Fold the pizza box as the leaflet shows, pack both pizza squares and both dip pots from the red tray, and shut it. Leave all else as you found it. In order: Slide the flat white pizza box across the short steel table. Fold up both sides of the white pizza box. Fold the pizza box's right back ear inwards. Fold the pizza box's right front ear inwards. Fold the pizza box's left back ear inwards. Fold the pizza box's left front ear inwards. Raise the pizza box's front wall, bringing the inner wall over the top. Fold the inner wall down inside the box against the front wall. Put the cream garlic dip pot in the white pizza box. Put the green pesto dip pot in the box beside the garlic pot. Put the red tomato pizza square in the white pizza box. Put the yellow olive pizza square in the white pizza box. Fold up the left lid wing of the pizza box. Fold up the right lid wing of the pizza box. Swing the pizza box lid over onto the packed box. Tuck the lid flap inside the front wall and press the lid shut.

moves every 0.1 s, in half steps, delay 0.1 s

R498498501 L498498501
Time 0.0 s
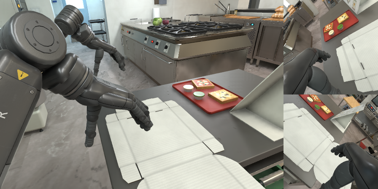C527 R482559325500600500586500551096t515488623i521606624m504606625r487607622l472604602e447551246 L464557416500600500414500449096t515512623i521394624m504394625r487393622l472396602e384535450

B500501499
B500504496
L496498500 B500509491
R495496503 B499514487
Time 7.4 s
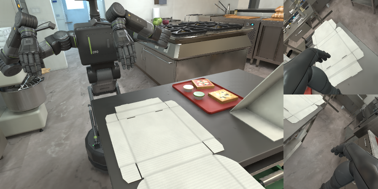C527 R382559440500600500532500405096t515488623i521606624m504606625r487607622l472604602e318563479 L475557440500600500468500595096t515512623i521394624m504394625r487393622l472396602e524544505

Re508512473 Le496522480
Re499502480 Le496522480
Re494498485 Le495522478
Re496502484 L499498503e495522478
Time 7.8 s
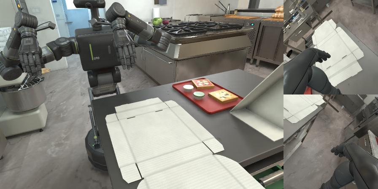C527 R382559440500600500532500405096t515488623i521606624m504606625r487607622l472604602e320566474 L475557440500600500468500595096t515512623i521394624m504394625r487393622l472396602e524549501

R501498502e500504482 Le495522478
Re500504487 Le495518482
R502500504e498502492 L502500504e497514486
Re496500497 Le498508492
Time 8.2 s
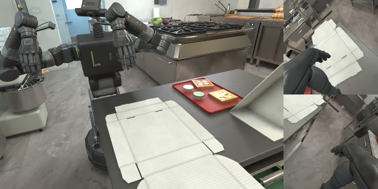C527 R382559440500600500532500405096t515488623i521606624m504606625r487607622l472604602e320566470 L475557440500600500468500595096t515512623i521394624m504394625r487393622l472396602e523553497

L502502504
R501498502
L501500502
hold
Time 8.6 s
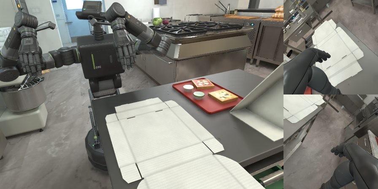C527 R382559441500600500532500405096t515488623i521606624m504606625r487607622l472604602e320566470 L475557440500600500468500595096t515512623i521394624m504394625r487393622l472396602e523553496

hold
hold
Lm500502500
Li498500500m500519499r500511501l500502501
Li496500500m500544485r500542494l502524507
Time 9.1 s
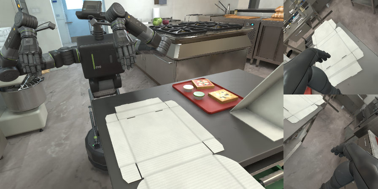C527 R382559440500600500532500405096t515488623i521606624m504606625r487607622l472604602e319566470 L475557440500600500468500595096t515512623i521394624m504395625r487393622l472396602e523554496

Li495500500m501555462r502564467l506554496
Lm502542456r503551448l507561468
Li498500500m502518469r502524456l504538454
Lm501504487r501504479l502512463
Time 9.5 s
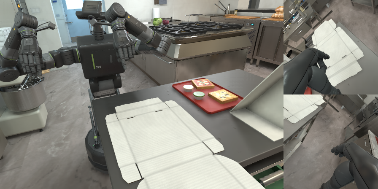C527 R382559440500600500532500405096t515488623i521606624m504606625r487607622l472604602e319566470 L475557440500600500468500595071t515512623i516396624m505455585r490460581l478458587e523554496

Lm501501494l500500483
Lm500500495r500499495l501500494
Rm500498500
Ri498500500m500481499r500489501l500498501 Lr500500498
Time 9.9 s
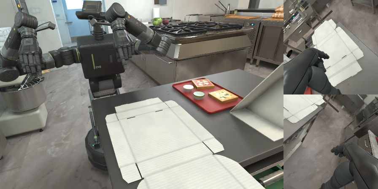C527 R382559440500600500532500405096t515488623i521606624m504606625r487607622l472604602e319566470 L475557440500600500468500595072t515512623i515395624m506456575r490460568l479461560e523554496

Ri496500500m500456485r500458494l502476507 Lr500500499
Ri495500500m502445462r502437467l506446496
Rm502458456r503449447l507439468
Ri498500500m502482469r502476456l504462454
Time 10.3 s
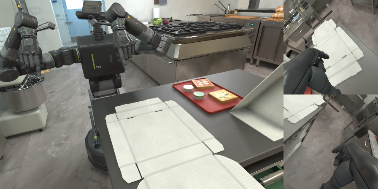C527 R382559440500600500532500405076t515488623i517605624m505553600r488551603l476563606e319566470 L475557440500600500468500595072t515512623i515394624m506456574r490460566l479461559e523554496

Rr501496479l502489463
Rm500499494l500500483
Ri500499500m500500495r500501495l501500494
R517504493498494501500t500506501i500494501r500501496e503500496 L514506497499506498500t500494501i500505501e516500509
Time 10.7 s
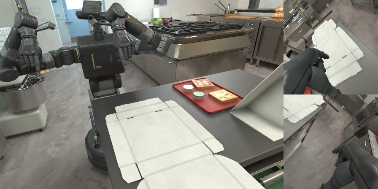C527 R382559440500600500532500405071t515488623i516605624m506543577r490539570l479539561e319566470 L475557440500600500468500595072t515512623i515394624m506456574r490460566l479461559e523554496

R541516478495484503500t500511501i500489501e506494494 L536518490497516495500t500489501i500511501e541498526
R564526463493476504500t500512501i500486498e512492489 L555530484496524493500t500489501i500511501e561498542
R579530456491472505500t500511499i499486492e523500479 L565532481494528492500t500490500i500512496e562510544
R584532453488470504500t500511494i500486485 L565534481494530492500t500490494i500514487e555524539
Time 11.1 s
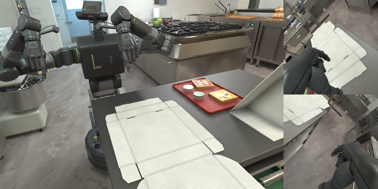C527 R390563435498600497542498409053t515499624i516590624m506544574r490540567l479539559e321565469 L481561437504600498478502597055t515501624i516406625m506456574r490460566l479461559e529553500

R583534451488470504500t500513485i501489485 L564536480495532491500t500488486i501514483
R580534451488470504500t500511484i500497492 L563536478495532491500t501488483i501509487
R580536451490468503500t500504491i501498497 L564536480495530491500t500494490i500503494
R582536454488468504500t500502496i500501500 L565536481494530492500t500495494i500501499
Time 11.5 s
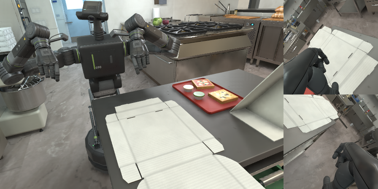C527 R405569426497599490559494420031t516515610i516578609m506544574r490540567l479539559e329568462 L493568433509599494499506600031t516486610i517423608m506456574r490460566l479461559e538559507

R582534454488468504500t500503500i501496499m500500499r500500499 L565536481494530492500t500496498i500502499m500500499r500500499e528544528
R582534454488470504500t501502498i500498499m501500500 L564536480494530492500t500498498i500501500m500501500
R583534451490470503500t500503499i500497499m500500499e562530472 L564538480495530491500m500500501
R580536451490470503500t501508497i501493498m500500497r500500497l500501498 L564536480495530491500m500500501
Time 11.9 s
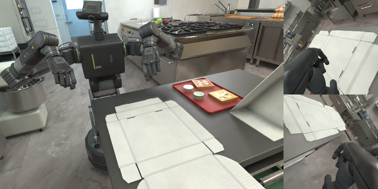C527 R420576416496599483575492434028t516517608i516576607m506544574r490540566l479539559e338572457 L506575428513599489518509598027t516482607i516424607m506457574r490460566l479461559e544566513

R580534451488468504500t500501499i500499500m499500500r500500501l500500501 L562536481495530491500
R578534451488470504500t500498500i500503501m500500501r500500501l500500501 L562534481494530492500
R579534453488470504500t500496500i499505501 L562536481493530490500
R579534453490470503500 L562536481493530490500
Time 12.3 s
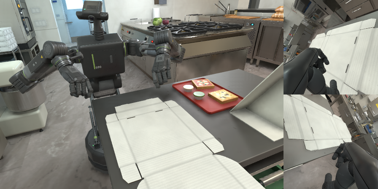C527 R436583406498597477586490451026t516519607i517575608m506544574r490540566l479539560e351576452 L518582424515597483538510592027t516483606i516424608m506456575r490460566l479461559e548571517

R578534451488468504500 L564536480494530489500
R578534451488468504500 L564534480495530491500
R577534452488470504500 L561536479495530491500
R570530458490474503500 L556534482495528491500
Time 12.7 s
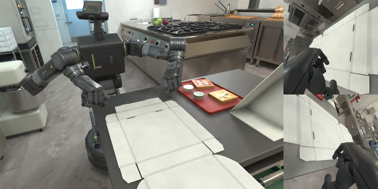C527 R451590397500596470595491470027t516518606i516577608m506544574r490540566l479539560e364578449 L530590419517596477556510582027t516483606i516424608m506456575r490460566l479461559e549575520

R558526465492476502500 L551528484495526491500
R537516476494484501500 L534518491496518493500
R517506489 L514508497
hold
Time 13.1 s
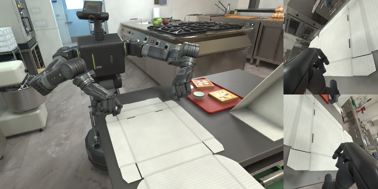C527 R461595390502594467598492484027t516518606i516577608m506544574r490540566l479539560e376579448 L539595416518594472568509573027t516483606i516424608m506456575r490460566l479461559e548577518

R497496504499500498500
L498496501500500500500
R498498501
hold
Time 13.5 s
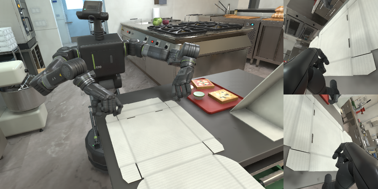C527 R461595390503594466598491484027t516518606i516577608m506544574r490540566l479539560e376579448 L539595416518594471568509573027t516483606i516424608m506456575r490460566l479461559e548577518

hold
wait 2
R497496504 L497496504
R497494504 L497494504
hold
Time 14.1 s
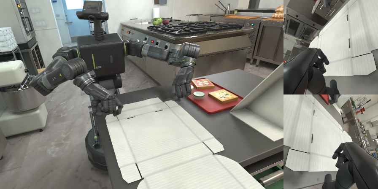C527 R462595390503594466598491484027t516518606i516577608m506544574r490540566l479539560e376579448 L539595416518594471568509573027t516483606i516424608m506456575r490460566l479461559e548577518

R496496502 L496494502
hold
hold
R499526507 L494526506
R501552511 L490552507
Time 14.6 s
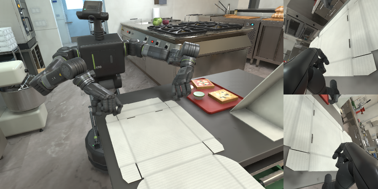C527 R461594390503594466598491484027t516518606i516577608m506544574r490540566l479539560e376579448 L539594416518594471568509573027t516483606i516424608m506456575r490460566l479461559e548577518

R501566511 L490566507
R501550506 L493550504e503522510
R499534503e495514503 L497534504
R497524504 L497522504
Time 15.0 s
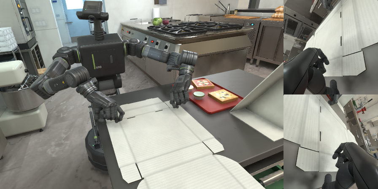C527 R462604391503594466598491484027t516518606i516577608m506544574r490540566l479539560e374585449 L537605417518594471568509573027t516483606i516424608m506456575r490460566l479461559e548582521

L497512504
R499504503
hold
Rt500499500
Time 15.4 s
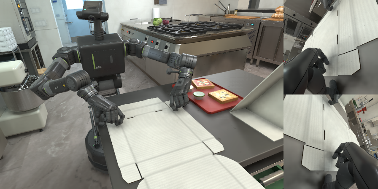C527 R462607392503594466598491484027t516518606i516577608m506544574r490540566l479539560e374585449 L537607417518594471568509573027t515482606i516424608m506456575r490460566l479461559e549583522

Lt502501500
R501500502502500495500 L496502497499500503500
R505500502503500489500 L492500498
R508500502503500489500 L486500496498500505500
